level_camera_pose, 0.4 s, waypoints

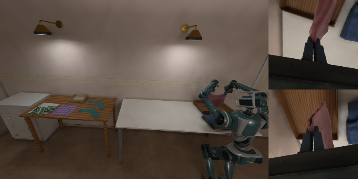R 1350 663 1452, 2 95 30, -4 30 -95, 5. L 1114 668 1465, 2 96 29, -3 29 -96, 5. Base. Camera 1790, 1 40 92, 100 -3 0
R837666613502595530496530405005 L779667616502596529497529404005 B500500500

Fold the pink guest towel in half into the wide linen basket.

R837666613502595531496531405000 L779667616502596529497529404000 B503486500
